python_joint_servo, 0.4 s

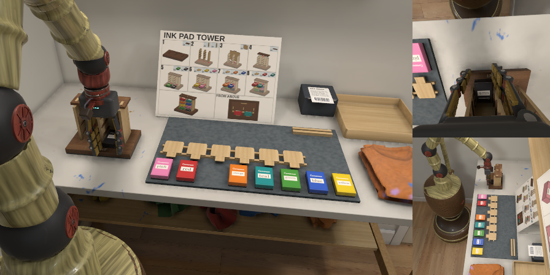R joints -26 -9 35 111 0 41 6, 406 180 45, 1 0 -100, -33 94 0, 55. Torso joints 70. Base. Camera -203 -417 662, 74 34 -58, 43 -90 3
arm.servo_j([-0.446, -0.154, 0.618, 1.944, -0.005, 0.719, 0.108])
arm.gripper.move(0.055)
torso.move(0.070)
base.move(0.000, 0.000, 0.000)

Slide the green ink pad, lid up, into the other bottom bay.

arm.servo_j([-0.383, -0.152, 0.617, 1.944, -0.005, 0.724, 0.046])
